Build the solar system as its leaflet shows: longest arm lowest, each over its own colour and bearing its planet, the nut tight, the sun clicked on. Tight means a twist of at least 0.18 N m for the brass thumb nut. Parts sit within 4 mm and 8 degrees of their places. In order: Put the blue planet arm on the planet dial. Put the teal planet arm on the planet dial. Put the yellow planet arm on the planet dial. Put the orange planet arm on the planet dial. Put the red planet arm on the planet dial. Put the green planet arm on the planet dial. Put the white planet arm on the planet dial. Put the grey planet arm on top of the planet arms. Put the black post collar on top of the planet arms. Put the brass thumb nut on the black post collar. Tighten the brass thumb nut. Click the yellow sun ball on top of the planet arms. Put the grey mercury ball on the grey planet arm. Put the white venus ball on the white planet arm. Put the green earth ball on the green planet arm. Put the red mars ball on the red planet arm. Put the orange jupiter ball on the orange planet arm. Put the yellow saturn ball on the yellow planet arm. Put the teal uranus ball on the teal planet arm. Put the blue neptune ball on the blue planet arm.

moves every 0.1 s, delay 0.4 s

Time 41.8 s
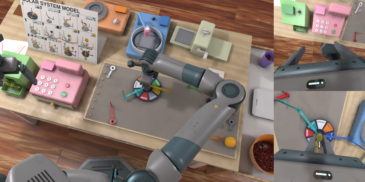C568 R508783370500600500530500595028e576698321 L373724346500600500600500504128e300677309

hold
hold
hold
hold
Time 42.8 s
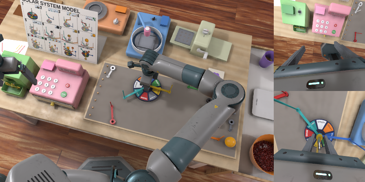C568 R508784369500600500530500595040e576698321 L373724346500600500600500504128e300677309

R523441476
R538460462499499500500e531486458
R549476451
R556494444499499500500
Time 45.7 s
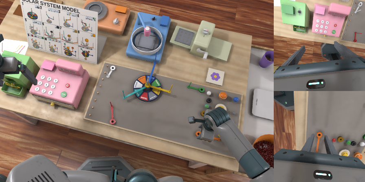C568 R571788308500600500526500597044e605707231 L373724346500600500600500504128e300677309

hold
R500498499500500500460
R500498499500500500460
R500499499500500500467
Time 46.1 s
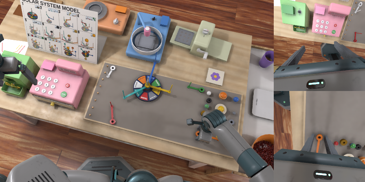C568 R571794308500600500526500597044e605706233 L373724346500600500600500504128e300677309

R499499499
Re500502501
hold
hold
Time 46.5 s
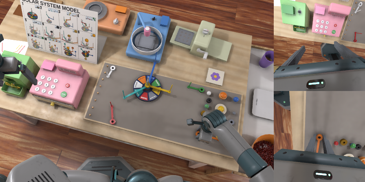C568 R571794308500600500526500597028e605706232 L373724346500600500600500504128e300677309

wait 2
R499487500500499500500
R497473503500495500500
R487458512500481500500
R475451523500465500500
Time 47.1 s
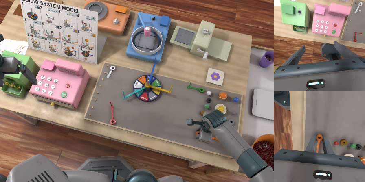C568 R571794308500600500526500597028e605707232 L373724346500600500600500504128e300677309

R462448536500451500500
R453449545500444500500
R447451551500444500500
R444454553500446500500
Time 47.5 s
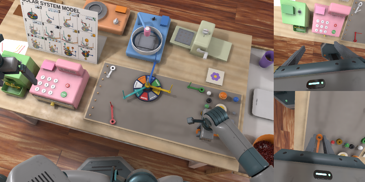C568 R569785310500600500514500599028e605707232 L373723346500600500600500504128e300677309

R443458554500448500500e482470590
R442461555501449500500
R442464556501449500500
R441467556501448500500
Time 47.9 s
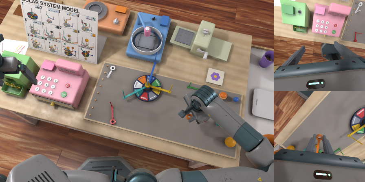C568 R553768326500600500452500588028e606702254 L373724346500600500600500504128e300677309

R440474557501444500500
R441481557501441500500e453480573
R447492550501442500500e455487562
R456503541501449500500
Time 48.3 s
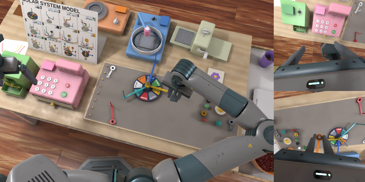C568 R534755345500600499410500544028e599691285 L373724346500600500600500504128e300677309

R471513527501464501500
R484519516501479501500
R494515507
hold
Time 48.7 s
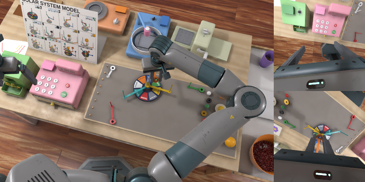C568 R516749362500600499401500486028e583684310 L373724346500600500600500504128e300677309

hold
hold
R500507499
R501516499e499504503
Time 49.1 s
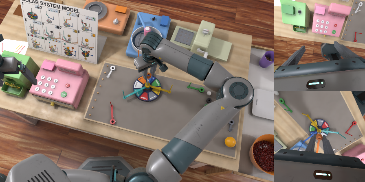C568 R508755370500600499411500454028e577686319 L373724346500600500600500504128e300677309

R501525499
R500528499
R500527499
R500523499
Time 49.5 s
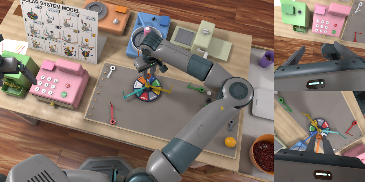C568 R508756370500600500411500454028e577686319 L373724346500600500600500504128e300677309

R500517499
R500513499
R500515499
R500521499
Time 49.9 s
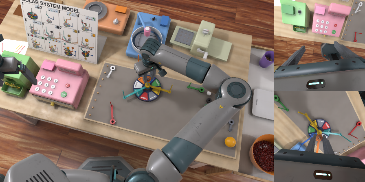C568 R508766370500600499411500454028e577689319 L373724346500600500600500504128e299676309

R500527499
R500528499
R500522499
R500514499
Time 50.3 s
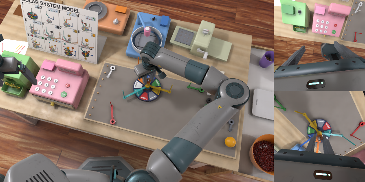C568 R508771370500600500411500454028e577692320 L373724346500600500600500504128e299676309

R500507499501500500500
hold
hold
hold
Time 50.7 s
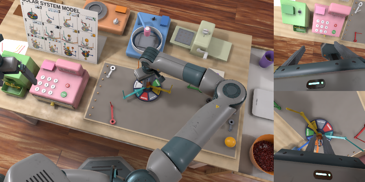C568 R508780370500600499411500454028e576697320 L373724346500600500600500504128e299676309

R500500499500500500512
hold
hold
hold
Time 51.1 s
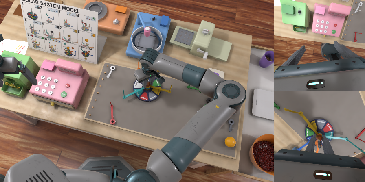C568 R508781370500600500411500454028e576698320 L373724346500600500600500504128e299676309

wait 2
R500486500
R500470499e499484500
R500448499e500474498
R498434497500501500500e500469497
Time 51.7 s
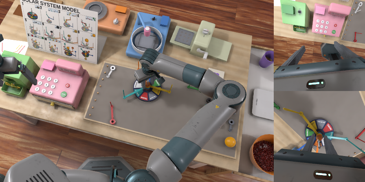C568 R508781369500600500411500454040e576698320 L373724346500600500600500504128e299676309

R491431490500503500500e497469499
R482438481499505500504e495471501
R469457468499508500500e490477506
R459475457499511500500e485482511
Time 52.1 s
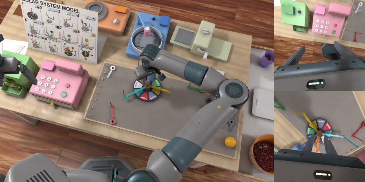C568 R508771370500600500411500454040e577693320 L373724346500600500600500504128e299676309

R451495449499512500500
R447510445499512500500
R447523445499511500500
R448531446499510500500
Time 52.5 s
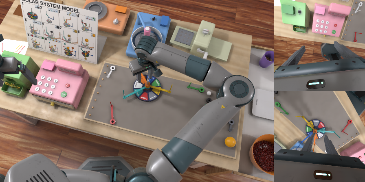C568 R502751363500600500408500460044e576683319 L373724346500600500600500504128e299676309

R450538448499510501500e459513534
R453543450499510501500e454518535
R459545456499510501500
R466544463499509501500
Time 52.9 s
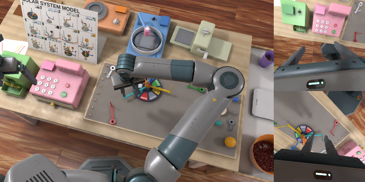C568 R484755345501600501404501473044e568681326 L373724346500600500600500504128e299676309

R476538474500507501500
R486529484500504501500
R494517492
R498507496
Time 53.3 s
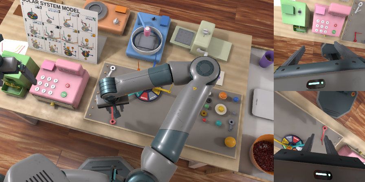C568 R469769329501600500401501485044e553685338 L373724346500600500600500504128e299676309

hold
hold
hold
hold
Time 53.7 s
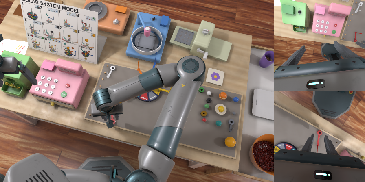C568 R464779324500600500401500490044e544694343 L373724346500600500600500504128e299676309

hold
hold
R501500499
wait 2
R501508499
R501518499
R501530498
R501535499e498524501
R501532498
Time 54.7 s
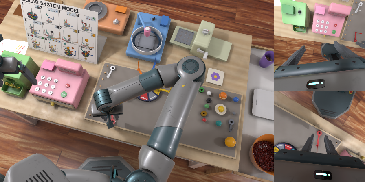C568 R464779324500600500401500490044e544695343 L373724346500600500600500504128e299676309

R501524499
R500513499
hold
hold
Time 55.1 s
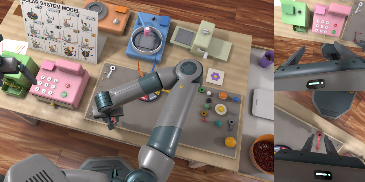C568 R464788323500600500401500490044e544701343 L373724346500600500600500504128e299676309

hold
R500499499500500500460
R500499499500500500460
R500499499500500500464
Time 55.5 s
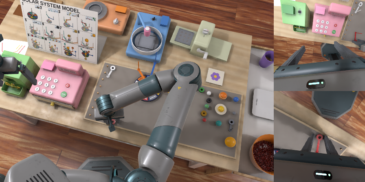C568 R464794323500600500401500490044e544706343 L373724346500600500600500504128e299677309

hold
hold
hold
R501484499
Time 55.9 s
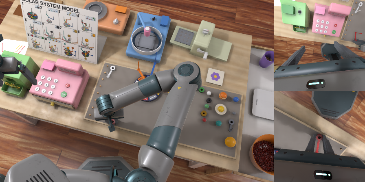C568 R464794323500600500401500490028e543706343 L373724346500600500600500504128e299677309

R501466499500501500500
R501442500500502500500
R502427501500506500500e507444494
R506422505500517500500e513441489
R510425508500531500500e518444484
R516435514499547500500e524455479
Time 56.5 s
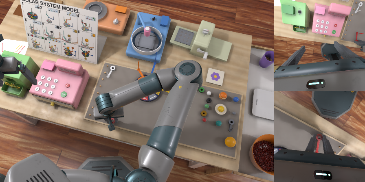C568 R464787324500600500400500490028e544703343 L373724346500600500600500504128e299677309

R521447519499558500500e527463476
R525458524499565500500e529473475
R527467528500567500500e529479475
R530475531500567500500e528486476
